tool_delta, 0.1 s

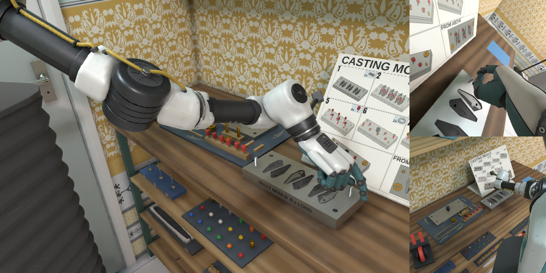R 230 472 565, 1 100 0, 72 -1 -69, 0, tips 33 80 94, 29 110 121, 5 39 67, -10 37 60, -22 37 56. Base. Camera 522, -5 48 87, 99 10 0

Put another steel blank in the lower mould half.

R494493498500500503500t500498501i500500500m501501496r500501498l500501498 B500500500
